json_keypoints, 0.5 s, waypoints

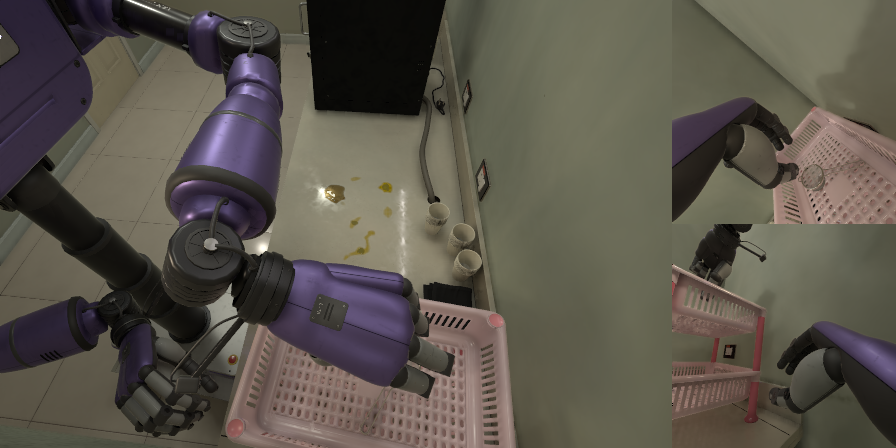R 499 -308 163, 87 -22 -44, 22 -63 74, 50, tips 26 44 218, 37 120 220, 7 120 219, -22 121 213, -48 125 191. L 898 -204 469, 42 16 -89, -90 19 -39, 46, tips 26 -46 218, 42 -118 219, 11 -118 219, -17 -70 115, -37 -68 104. Camera 837 -336 1031, -13 54 -83, 98 21 -1
{"right": {"points": [394.5, -281.8, 216.8, 491.0, -285.9, 137.5, 506.5, -330.0, 189.2], "thumb": [26.0, 44.2, 217.6], "index": [36.6, 120.1, 219.6], "middle": [7.2, 120.1, 218.8], "ring": [-21.7, 120.6, 212.8], "little": [-48.4, 125.0, 191.0]}, "left": {"points": [847.6, -222.7, 576.2, 868.2, -197.3, 456.1, 927.9, -210.1, 481.9], "thumb": [26.0, -45.8, 217.7], "index": [42.0, -118.3, 219.5], "middle": [11.5, -118.1, 219.0], "ring": [-17.0, -70.4, 115.5], "little": [-37.1, -68.5, 104.0]}}

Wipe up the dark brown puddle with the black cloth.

{"right": {"points": [394.8, -280.7, 217.1, 491.2, -285.0, 137.6, 506.6, -329.0, 189.4], "thumb": [26.0, 43.9, 217.7], "index": [36.5, 120.3, 219.0], "little": [-48.4, 124.8, 191.0]}, "left": {"points": [889.9, -17.4, 573.6, 919.5, -10.3, 452.9, 976.3, -24.0, 484.2], "thumb": [26.1, -45.3, 217.7], "ring": [-17.1, -70.5, 115.0], "little": [-36.6, -68.5, 103.9]}}
